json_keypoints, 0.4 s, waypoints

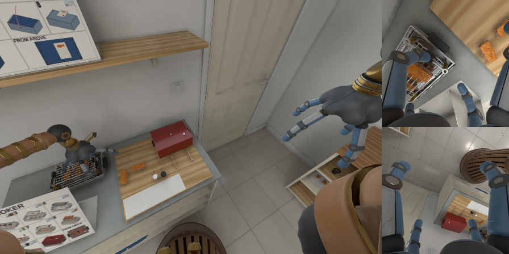R 355 -480 529, 0 0 -100, 0 100 0, 195, tips 0 -110 179, 109 0 179, 0 109 179, -109 0 179. L 573 524 139, 1 0 -100, 29 -96 0, 195, tips 0 141 158, 60 0 179, 0 -140 161, -60 0 179. Base. Camera 111 -10 906, 66 -8 -75, -12 -99 0
{"right": {"points": [354.6, -479.8, 649.0, 354.9, -587.7, 529.1, 354.8, -372.3, 528.8], "thumb": [0.0, -109.6, 178.9], "index": [109.4, 0.0, 179.0], "middle": [0.0, 109.4, 179.0], "ring": [-109.4, 0.0, 179.0]}, "left": {"points": [572.7, 523.5, 259.2, 604.4, 420.7, 139.1, 542.5, 627.0, 139.4], "thumb": [0.0, 141.1, 158.0], "index": [59.5, -0.2, 179.2], "middle": [0.0, -140.3, 160.5], "ring": [-59.5, 0.1, 179.0]}, "base": [0.0, 0.0, 0.000]}

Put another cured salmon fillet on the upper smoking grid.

{"right": {"points": [355.1, -479.9, 649.3, 355.4, -587.7, 529.3, 355.4, -372.3, 529.2]}, "left": {"points": [540.6, 438.7, 239.3, 565.5, 333.9, 119.6, 515.8, 543.1, 119.1], "thumb": [0.0, 141.2, 157.9], "index": [59.6, -0.2, 179.1], "ring": [-59.6, 0.1, 178.9]}, "base": [0.2, -0.1, 0.000]}
